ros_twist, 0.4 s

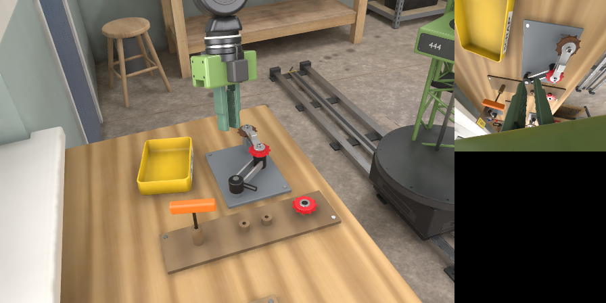R 987 -52 108, 20 26 -94, -98 3 -20, 15. Camera 1354 425 517, -48 -64 -60, -77 64 -7

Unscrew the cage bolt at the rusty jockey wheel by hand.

twist: {linear: {x: -0.060, y: -0.027, z: -0.007}, angular: {x: -0.03, y: 0.42, z: -1.13}}
gripper: {position: 0.015}
